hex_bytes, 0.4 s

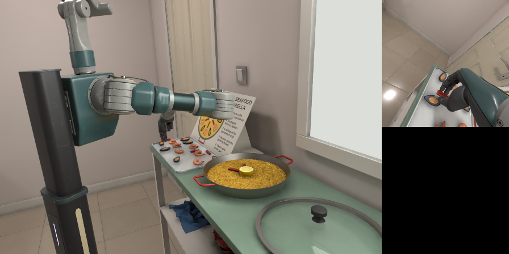R -162 409 1282, 0 100 0, -30 0 96, 8, tips 15 33 124, 23 56 125, 6 56 125, -9 40 59, -21 39 53. Base. Camera 475, -2 27 96, 100 7 0

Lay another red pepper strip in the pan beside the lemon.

6A23AE7507F88167DFFFF7F480D7FB8008008008008008007FB80A7F47FC80E7EA800800800
